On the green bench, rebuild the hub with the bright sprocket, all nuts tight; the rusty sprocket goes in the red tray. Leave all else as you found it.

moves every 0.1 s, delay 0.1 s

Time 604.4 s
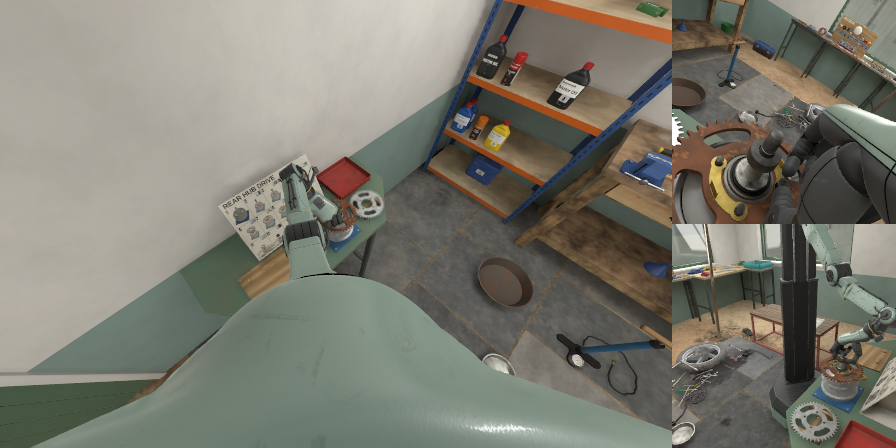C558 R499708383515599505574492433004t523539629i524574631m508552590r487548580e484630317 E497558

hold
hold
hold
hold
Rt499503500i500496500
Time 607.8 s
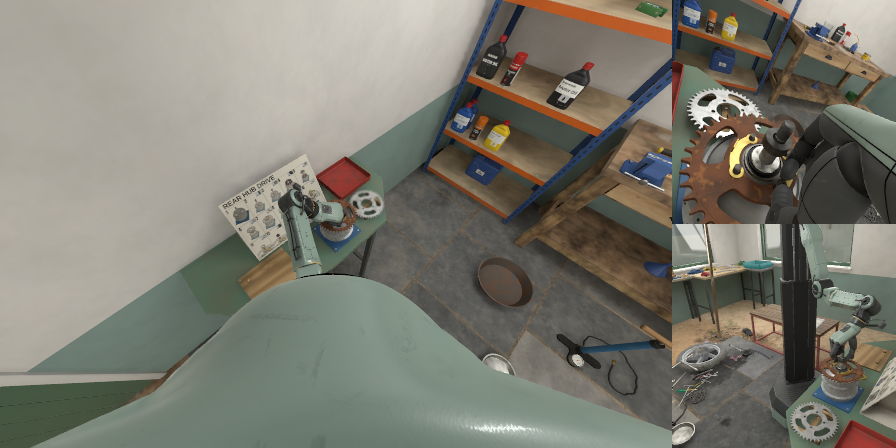C558 R500707383508599515600493498002t523541629i524570632m508553579r487550570e489653289 E497558

R498500501499534500500m500499504r500499503
R499500500499531500500t500499499m500499504r500499504
R500499500499525500500i500501499m500500505r500500505
R500500500499518500500m500500505r500500505
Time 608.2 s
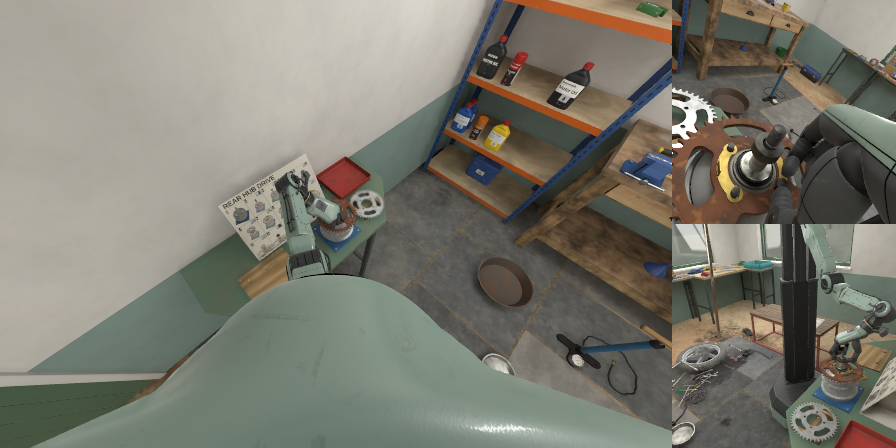C558 R500708383513599509589492454005t523539629i524574631m508552584r487549575e485641306 E497558

R499500500499515500500m499500504r500500504
R499500500500514500500t499500500m499500503r500500503
R499500501500514500500
R500501501500514500500i500499500
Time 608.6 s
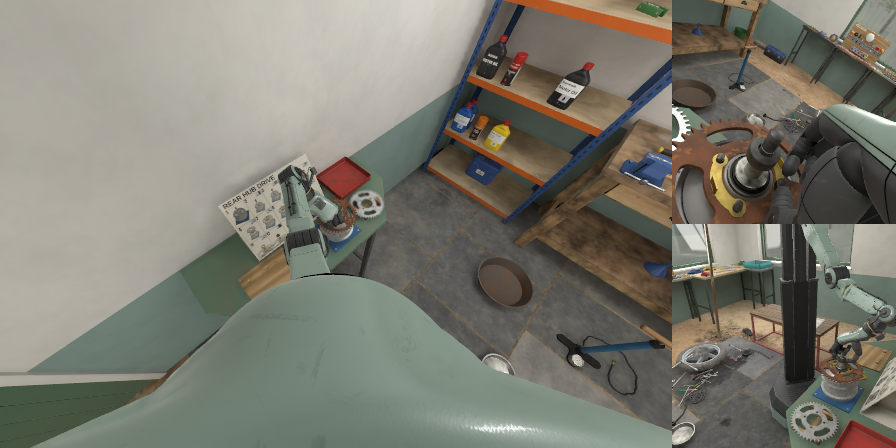C558 R499708383516599506576492436005t522539628i524574631m508552589r487549579e484632316 E497558

R500501501500514501500
R500501500499511501500
Re500487512
R500499500500501500500
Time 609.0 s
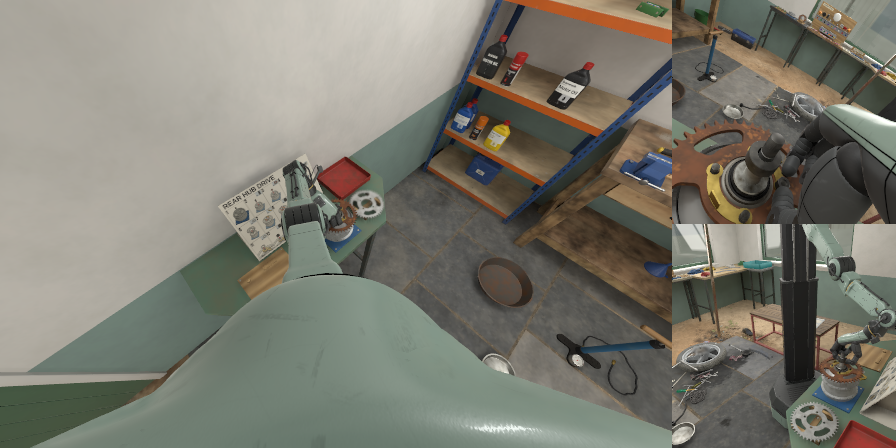C558 R499708383516599503565492425005t522539628i524573631m507552589r487549579e484621324 E497558

hold
hold
hold
Rt500501500i499499500
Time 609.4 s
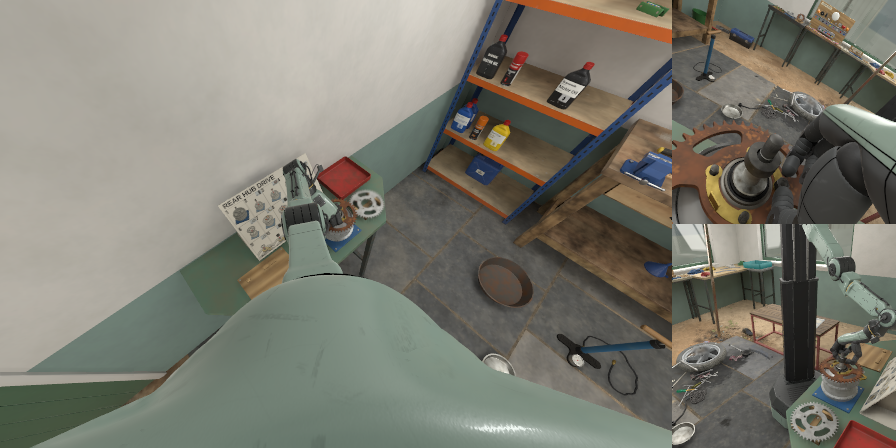C558 R499708383516599503565492425005t522539628i524573631m507552589r487549579e484622324 E497558

R500500500500499500500t500504500i500495500
R500500500500498500500
R500500499500497500500t500504500i500495500
R500500500500492500500t500499500i500499500
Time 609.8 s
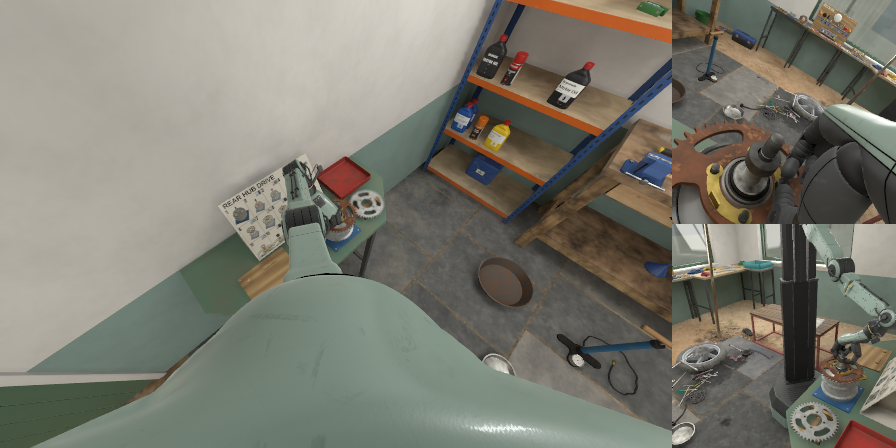C558 R499708383516599504567492426000t522542629i524570631m508552589r487549579e484624323 E497558

R500501500500487500500t501502499i501496498m500500499r500500499
R501501499500482500500t501502498m500500497r500500497
R501501499500479500500t501503499i501495498m500500496r500500496
R501501499500478500500
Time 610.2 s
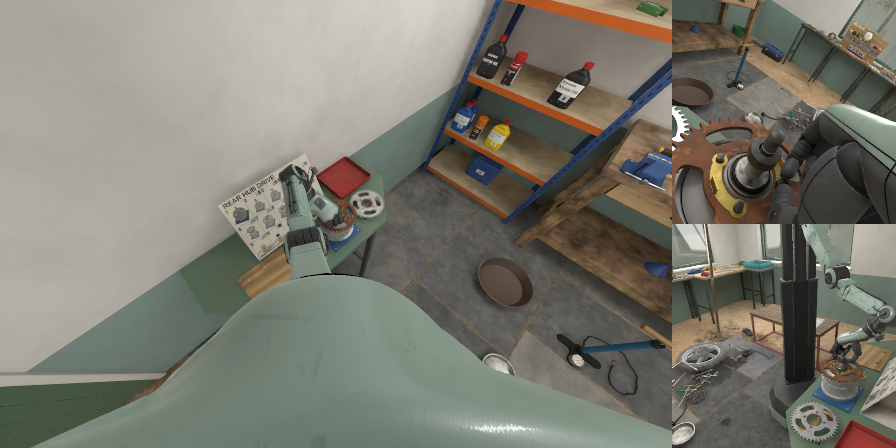C558 R500708383514599507584492446000t523541628i525569631m508552586r487549577e485637311 E497558

R501501500501476500500t500505498m500500497r500500497
R501501500501472500500m500500497r500501497
R501501500500469499500t500506497i501495497m501500497
R502501500500465499500t500507497i501494497m500501497r500501498
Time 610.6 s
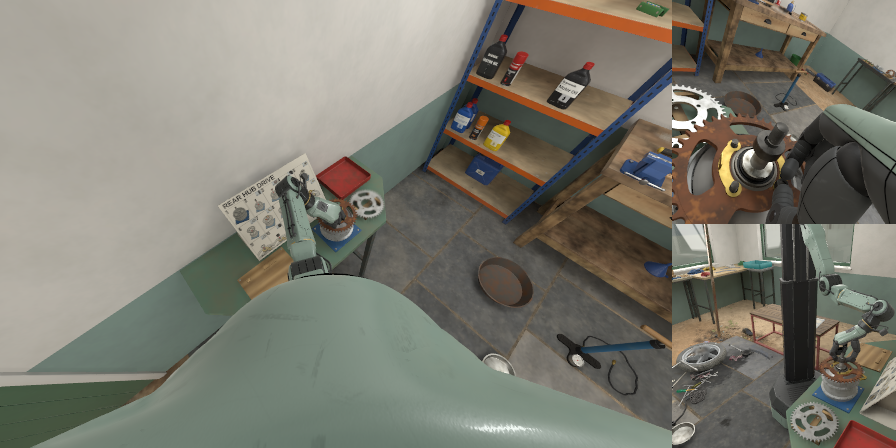C558 R500707383510599512598492483000t522541629i525569631m508552582r487550573e488649295 E497558

R502501500500461500500
R502501500501466500500t501508497i501492497m500501497r500501498
R502501500501481500500
R501501500t501509496i502492496m500500498r500501497
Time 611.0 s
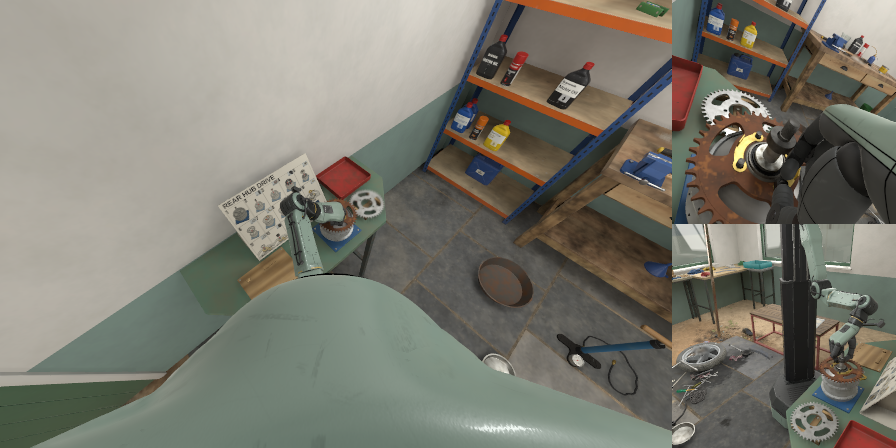C558 R500707383503599515596492528001t523541629i524568631m508554579r487551571e493657279 E497558

Rt501510495i502492495m500500498
hold
Rt500506497i500495497
R500499501t500501500i500499500m500500501r500500501
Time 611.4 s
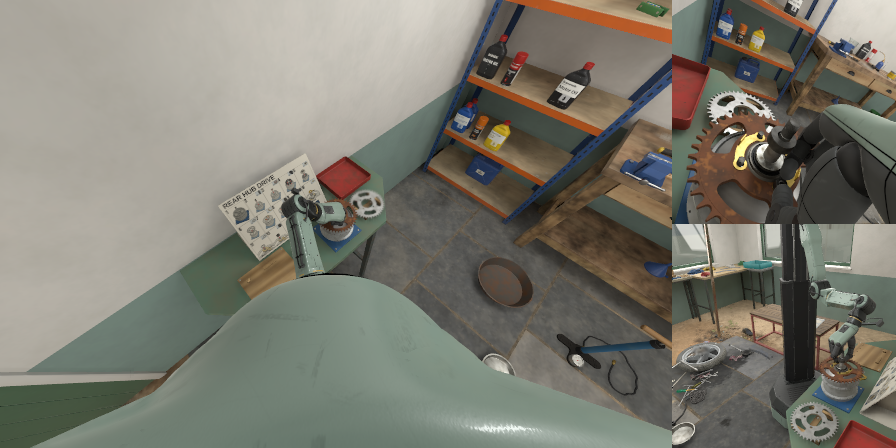C558 R500707383503599516595492529001t523541629i525569631m508554577r487551569e493657278 E497558

R500498501500506500500t500499500i500501500
R499498500500523500500
R498498500500535500500t500498500i500502500
R497499501500536500500t500497500i499504500m500499504r500499503
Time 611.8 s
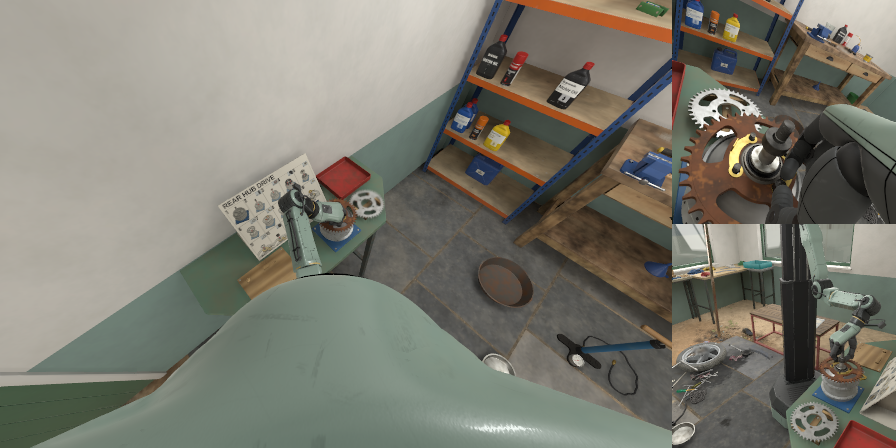C558 R500707383508599515600492499003t523540629i525570631m508554578r487551570e490653288 E497558

R498500502499534500500t500498500i499504500m500499507r500498506
R499499501499532500500t500500499m500499508r500499506
R499499500499525500500m500500506r500499506
R499500500499518500500t500501500m500500503r500499504
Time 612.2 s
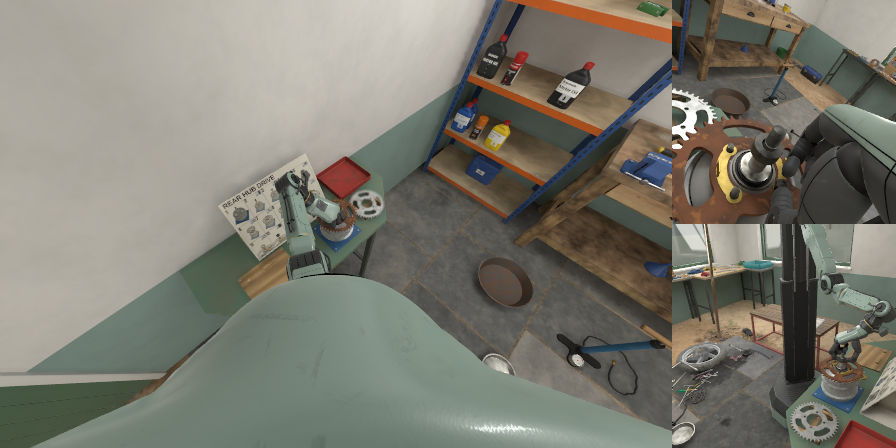C558 R500707383513599509589492455005t523539628i524574631m508552587r487550577e485641305 E497558

R500501500499515500500m500500503r500499503
R500501501500515500500
R499501501500515501500
R499500501500514501500
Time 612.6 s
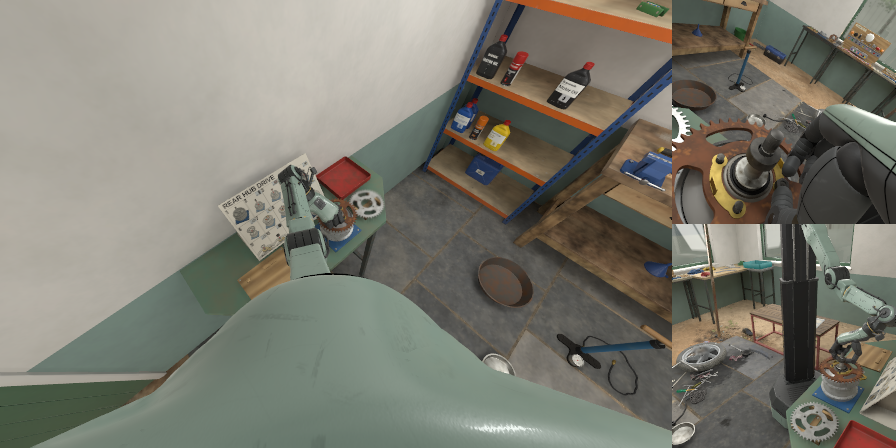C558 R499708383515599506576492435005t523539629i524574631m508552589r487549579e485632316 E497558

R500500501499514500500
R500500500499511500500
hold
R500500500500501501500
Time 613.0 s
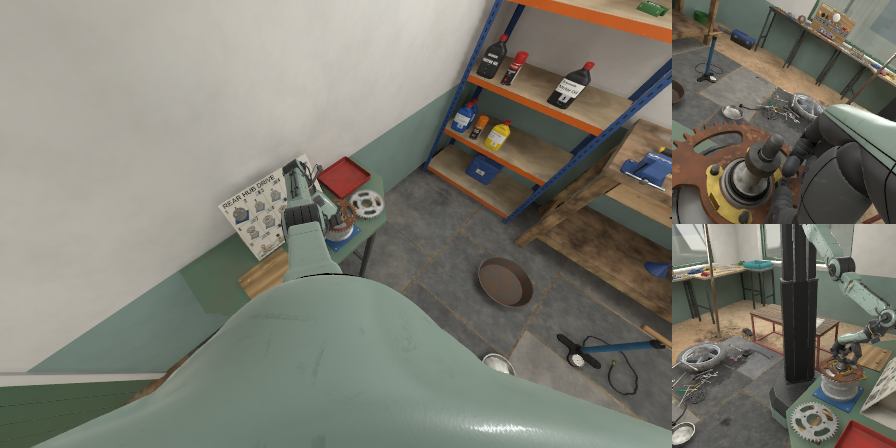C558 R499708383516599503565491425005t523539629i524574631m508552589r487549579e484622324 E497558

R500500500
hold
Rt500503500i501496500
R500501500500499500500t500505500i501494500
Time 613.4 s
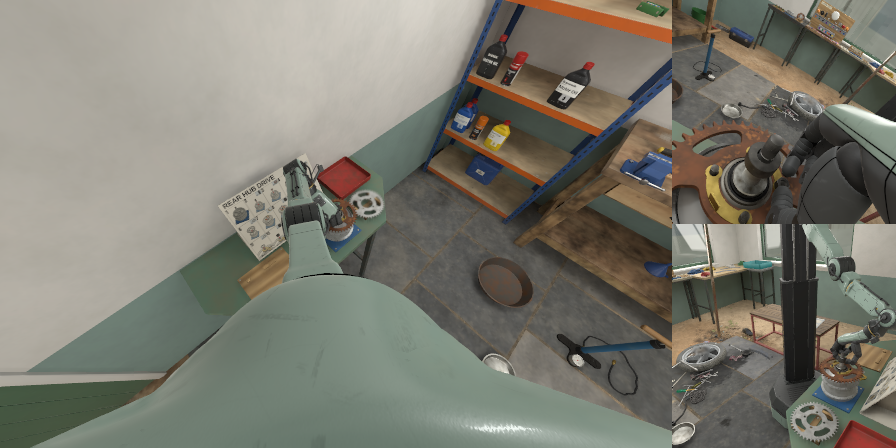C558 R499708383516599503565492424004t523540629i524573631m508552589r487549579e484622324 E497558

R500500500500498500500
R500500500500498500500t499500500i500499499
R500500500500495500500t500501498i500496497m500500499r500500499
R500500500500490500500t500502497m500500497r500500497
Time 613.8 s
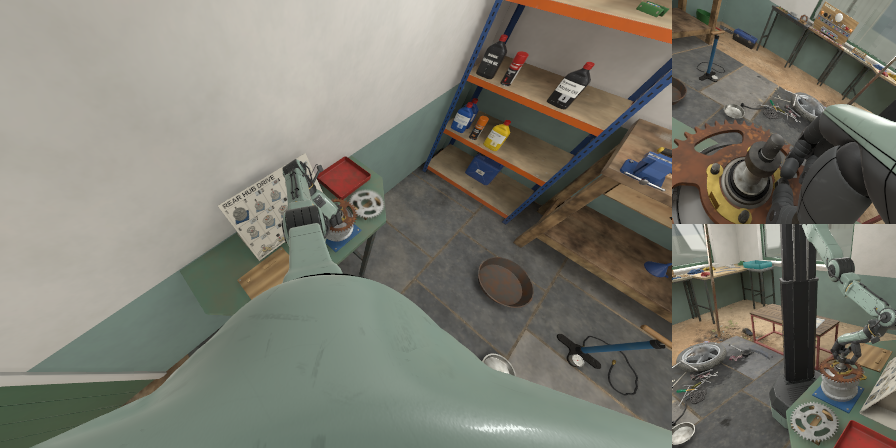C558 R499708383515599504568492428000t522542629i524570631m508552589r487549579e484625322 E497558

R500501499500484500500t501503498i501495498m500500496r500500496
R500501499500480500500t500504498i501495498m500500496
R501500499500478499500i501494498m500500496r500500497
R501501499501477499500t500505498m500500496r500501497
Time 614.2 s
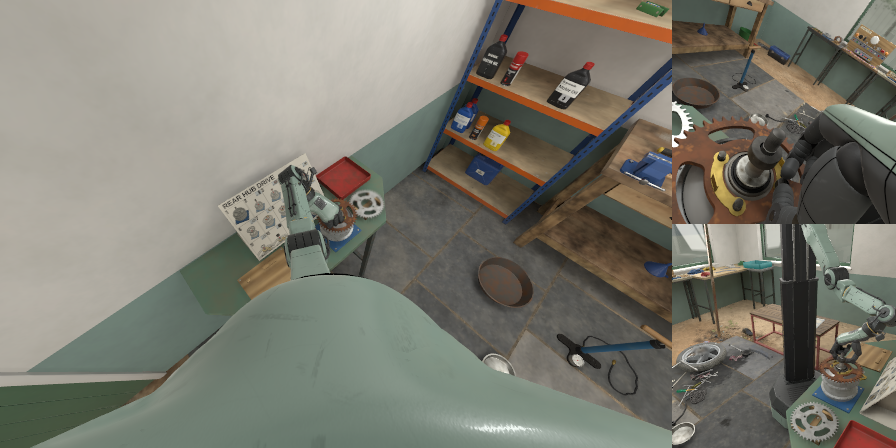C558 R500708383514599507586492449000t523541628i524569631m508552584r487549575e485638309 E497558

R501501499501474500500t500506498i501494497m500500496r500501497
R501501499500470500500t500507497i501493496m500500497r500501497
R502501500500468500500t500508497i501492496m500501497r500501497
R502501500500464500500
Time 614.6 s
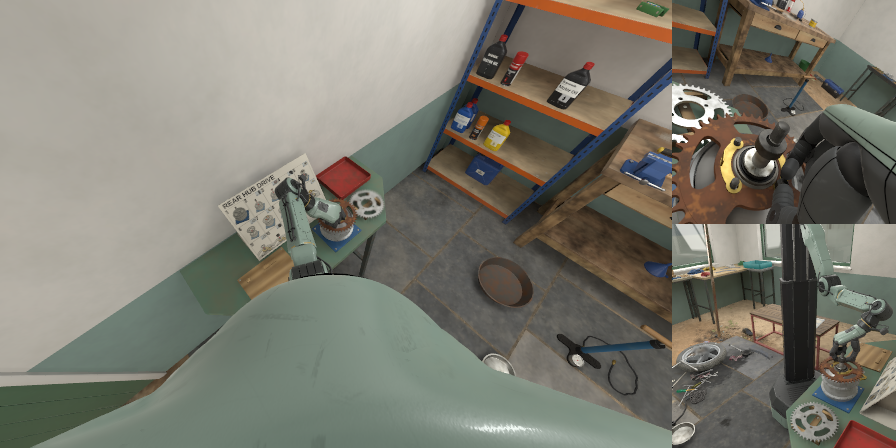C558 R500707383509599513599493490000t522542629i524569631m508553580r487550571e488651292 E497558

R503501500501461499500t501509496i502491496m500501497r500501498
R502501500501472499500
Ri502491495r500501498
hold
